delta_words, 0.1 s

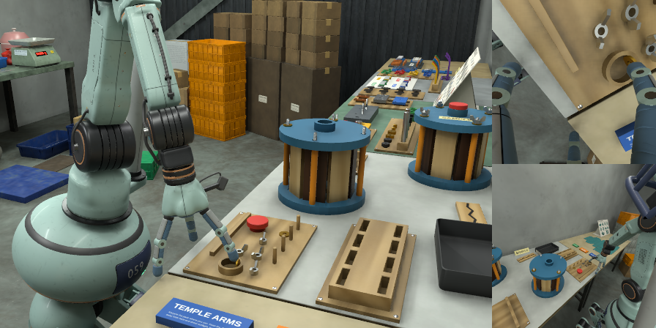R -98 489 862, 15 99 -5, 13 -7 -99, 142, tips 0 -82 146, 71 42 147, -71 41 147. Base. Camera 516, 0 33 94, 100 0 0

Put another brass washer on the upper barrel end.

R right 2 up 6 near 1 tipleft 1t500500501i499499500m499500500 B500500500
